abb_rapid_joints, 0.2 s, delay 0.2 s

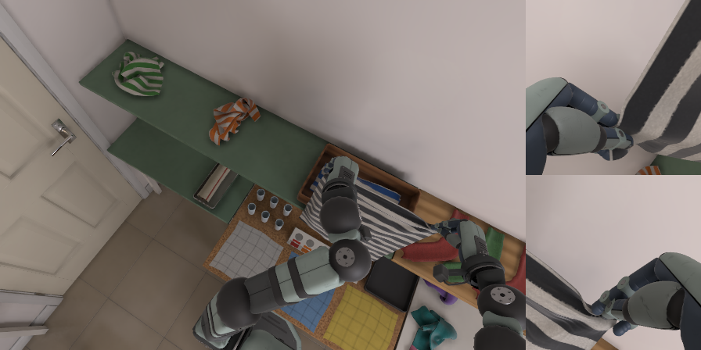R joints 160 23 76 65 75 -28 -33, 491 -108 809, 28 36 -89, 95 2 31, 0, tips 10 43 103, 18 39 104, 3 45 108, -11 38 102. L joints 169 -2 45 54 78 -38 -53, 491 140 805, 29 28 -91, -95 2 -30, 0, tips 11 -37 105, 18 -43 106, 4 -43 106, -10 -38 102. Torso joints 838. Base. Camera 133 167 1431, 39 17 -91, 50 -86 6
T_ROB_R: MoveAbsJ [160.1,23.0,76.0,64.7,74.7,-27.7,-32.7], vmax, fine, tool0;
T_ROB_R: g_MoveTo 0.0;
T_ROB_R: Set_thumb [9.7,42.9,103.3];
T_ROB_R: Set_index [18.2,39.2,104.5];
T_ROB_R: Set_middle [2.6,45.2,108.4];
T_ROB_R: Set_ring [-10.7,38.1,102.3];
T_ROB_L: MoveAbsJ [169.4,-1.8,45.1,53.9,78.3,-37.6,-53.4], vmax, fine, tool0;
T_ROB_L: g_MoveTo 0.0;
T_ROB_L: Set_thumb [11.1,-37.0,105.1];
T_ROB_L: Set_index [18.3,-43.3,105.9];
T_ROB_L: Set_middle [4.2,-43.1,105.7];
T_ROB_L: Set_ring [-10.0,-38.3,102.5];
Set_torso [838.1];
Set_base [0.0,0.0,0.0];

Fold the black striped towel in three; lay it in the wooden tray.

T_ROB_R: MoveAbsJ [160.6,22.0,75.3,64.0,75.2,-27.3,-32.5], vmax, fine, tool0;
T_ROB_R: Set_thumb [17.3,71.6,87.0];
T_ROB_R: Set_index [14.9,21.3,94.9];
T_ROB_R: Set_middle [4.3,29.9,99.4];
T_ROB_L: MoveAbsJ [169.2,-4.1,43.7,52.6,79.1,-37.5,-53.1], vmax, fine, tool0;
T_ROB_L: Set_thumb [17.1,-71.8,86.8];
T_ROB_L: Set_index [15.5,-22.7,96.2];
T_ROB_L: Set_middle [4.2,-32.7,100.2];
T_ROB_L: Set_ring [-10.0,-38.2,102.5];
